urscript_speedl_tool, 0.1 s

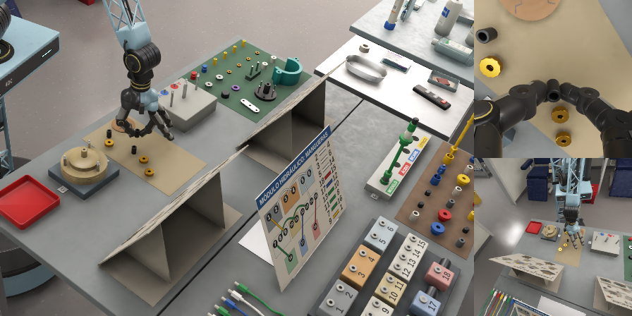R -116 1171 1358, 1 100 0, 97 0 23, 10, tips 0 -17 175, 30 109 168, 0 15 177, -30 104 173. Base. Camera 1239, 12 67 74, 98 -18 0

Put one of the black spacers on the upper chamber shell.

speedl(in_tool([-0.177, -0.160, -0.137, -0.02, 0.04, -0.79]), a=5)
rq_move(255)
set_thumb([0.000, 0.000, 0.000])
set_index([0.000, -0.027, 0.014])
set_middle([0.000, 0.000, 0.000])
set_ring([0.000, 0.000, 0.000])
set_base([0.000, 0.000, 0.00])
